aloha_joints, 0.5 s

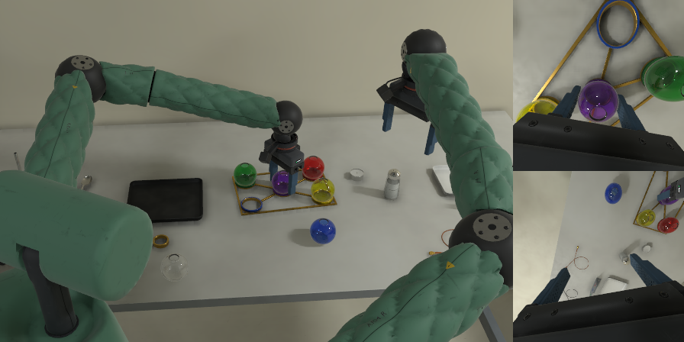R joints 107 8 -92 63 -75 98 -125, 908 106 293, 0 0 -100, 0 100 0, 110. L joints 111 55 -122 97 100 -74 38, 809 406 27, 0 0 -100, -1 100 0, 64. Torso joints 516. Camera -62 -555 1030, 51 62 -60, 78 -63 0
[1.943, 0.956, -2.127, 1.693, 1.746, -1.298, 0.664, 0.58, 1.876, 0.145, -1.600, 1.098, -1.314, 1.714, -2.174, 1.00, 0.516]

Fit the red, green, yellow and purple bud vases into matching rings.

[1.941, 0.955, -2.127, 1.691, 1.746, -1.297, 0.663, 0.79, 1.875, 0.145, -1.600, 1.096, -1.315, 1.714, -2.175, 1.00, 0.516]
